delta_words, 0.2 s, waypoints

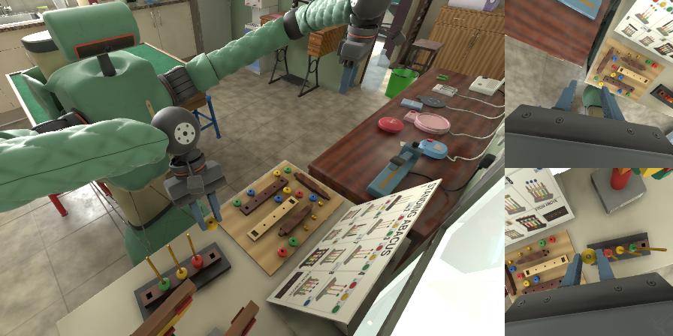R -93 452 297, 22 93 -31, -81 0 -58, 27. L 268 311 651, 0 100 0, -58 0 -81, 44. Camera 675, 0 70 71, 100 0 0

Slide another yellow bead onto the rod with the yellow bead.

R left 54 up 16 near 25 tipaway 0 close 25 L right 0
